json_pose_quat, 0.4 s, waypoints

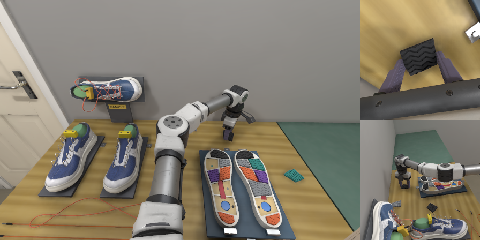R 692 -494 817, 1 -1 -100, -59 81 -1, 58. Base. Camera 249 -35 1372, 72 -32 -62, -40 -91 0
{"arm": {"position": [0.692, -0.494, 0.817], "rotation": [0.001, -0.309, 0.951, -0.004], "gripper": 0.058}, "base": [0.000, 0.000, 0.000]}

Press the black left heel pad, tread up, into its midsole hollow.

{"arm": {"position": [0.671, -0.487, 0.853], "rotation": [-0.001, -0.368, 0.930, -0.001], "gripper": 0.049}}
